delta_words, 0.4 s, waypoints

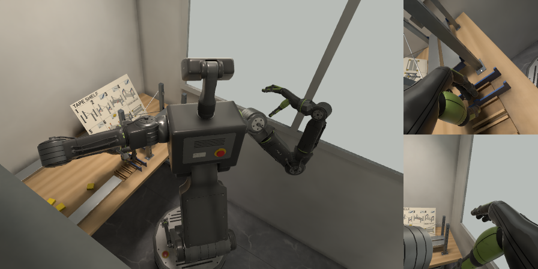R 350 617 880, -72 64 25, -25 -58 78, 96, tips 15 -12 123, 21 106 124, 4 106 125, -13 107 122, -28 104 102. L -304 1027 844, 0 100 1, -53 0 -85, 15, tips 15 -32 124, 24 -62 126, 6 -62 126, -10 -40 66, -21 -39 60. Base. Camera 1863, 6 69 72, 100 -8 0

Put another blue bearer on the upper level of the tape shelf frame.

R right 0 tipaway 0t500500500i500500500 L down 23 near 1 tipaway 0 close 1t500500500i500500499m500500500r500500500l500501500
